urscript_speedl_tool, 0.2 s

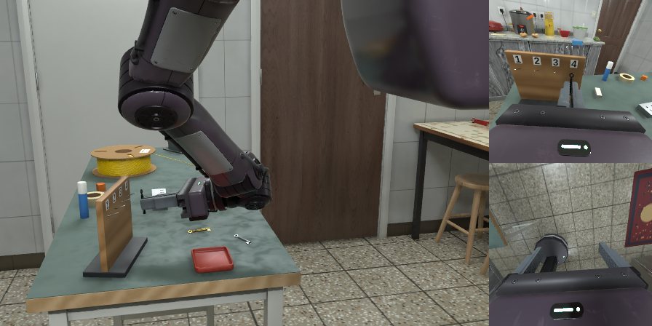R 522 46 971, 0 100 0, 99 0 12, 110. L -190 305 902, -99 15 6, 6 0 100, 4. Camera 397, 0 24 97, 100 1 0

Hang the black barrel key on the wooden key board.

speedl(in_tool([0.000, 0.000, 0.000, 0.00, 0.00, 0.00]), a=5) # right
rq_move(0) # right
speedl(in_tool([0.008, -0.096, -0.034, 0.02, -0.26, -0.04]), a=5) # left
rq_move(255) # left
